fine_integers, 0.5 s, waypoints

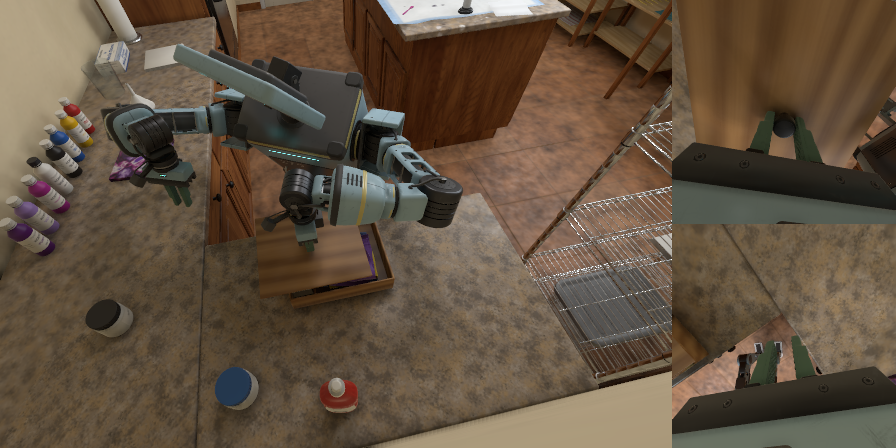R 441 -221 1094, 16 0 -99, 16 -99 2, 22. L 433 149 1040, 0 0 -100, -87 -49 0, 27. Base. Camera 825 398 1763, -53 -23 -82, -32 95 -5
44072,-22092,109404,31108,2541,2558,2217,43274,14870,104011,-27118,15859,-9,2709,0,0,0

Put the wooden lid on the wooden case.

44063,-22100,109403,31102,2540,2556,2217,40330,20136,102761,-27113,15860,30,1963,3,8,-6
